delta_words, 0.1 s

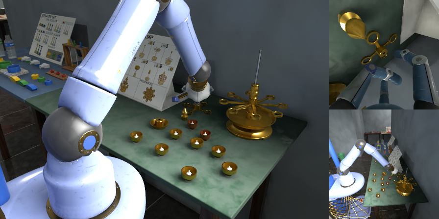R 128 445 989, 9 71 70, 8 -70 71, 48, tips 0 28 103, 29 17 147, -29 17 147. Base. Camera 500, 0 44 90, 100 0 0

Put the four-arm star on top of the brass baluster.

R right 2 down 14 away 4 open 1i500500500m499499501 B500500500
